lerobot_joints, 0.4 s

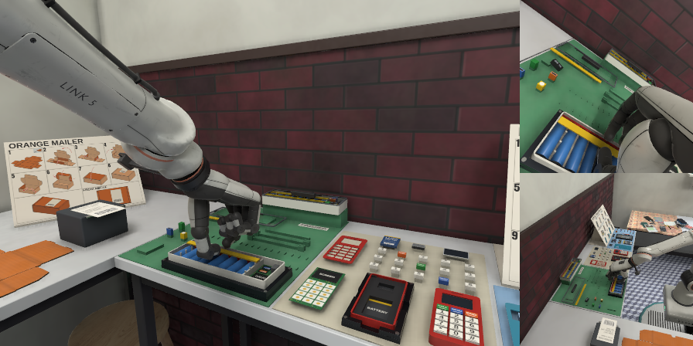R joints -16 -9 127 -33 30 30, 561 118 29, 6 1 -100, 100 -4 6, 3, tips 24 49 155, 25 85 157, 9 62 98, -14 58 87, -30 56 79. Torso joints 291. Base. Camera 97 -271 309, 83 53 -20, 53 -85 -3
{"j1.pos": -15.6, "j2.pos": -9.3, "j3.pos": 126.7, "j4.pos": -33.3, "j5.pos": 29.6, "j6.pos": 30.2, "grip.pos": 2, "thumb_x.pos": 24.2, "thumb_y.pos": 48.9, "thumb_z.pos": 154.8, "index_x.pos": 25.1, "index_y.pos": 84.8, "index_z.pos": 157.3, "middle_x.pos": 9.1, "middle_y.pos": 62.3, "middle_z.pos": 98.3, "ring_x.pos": -14.0, "ring_y.pos": 58.3, "ring_z.pos": 86.7, "little_x.pos": -30.2, "little_y.pos": 55.6, "little_z.pos": 78.6, "t1.pos": 291.4, "forward.pos": 0.0, "left.pos": 0.0, "turn_left.pos": 0.0}

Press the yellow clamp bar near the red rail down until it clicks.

{"j1.pos": -15.4, "j2.pos": -9.4, "j3.pos": 125.1, "j4.pos": -30.2, "j5.pos": 32.9, "j6.pos": 24.8, "grip.pos": 3, "thumb_x.pos": 24.3, "thumb_y.pos": 49.4, "thumb_z.pos": 154.9, "index_x.pos": 25.0, "index_y.pos": 84.5, "index_z.pos": 157.1, "middle_x.pos": 9.1, "middle_y.pos": 61.8, "middle_z.pos": 102.8, "ring_x.pos": -14.0, "ring_y.pos": 58.3, "ring_z.pos": 91.4, "little_x.pos": -29.6, "little_y.pos": 55.3, "little_z.pos": 84.2, "t1.pos": 291.4, "forward.pos": 0.0, "left.pos": 0.0, "turn_left.pos": 0.0}
